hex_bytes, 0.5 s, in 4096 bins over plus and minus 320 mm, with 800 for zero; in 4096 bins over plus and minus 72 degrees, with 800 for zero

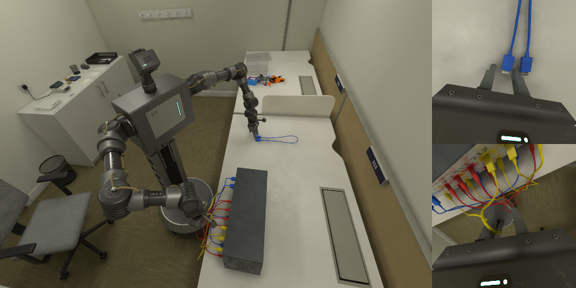R -140 917 418, 5 98 21, -41 21 -89, 34. L 222 1113 1175, 22 97 -10, -39 0 -92, 35. Base. Camera 1127, -6 71 70, 100 9 0

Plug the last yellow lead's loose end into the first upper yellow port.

8047D47BA800800800B19800800800800800800AF2800800800
